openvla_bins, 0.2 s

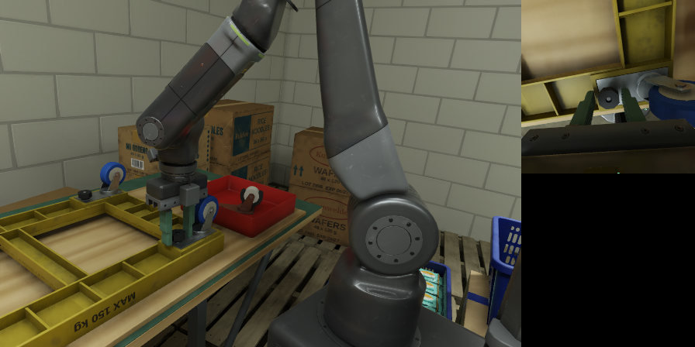R -165 121 681, -8 95 30, 63 -18 75, 40. Base. Camera 413, 8 -95 -30

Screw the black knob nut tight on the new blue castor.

128 127 128 135 50 103 92 128 128 128
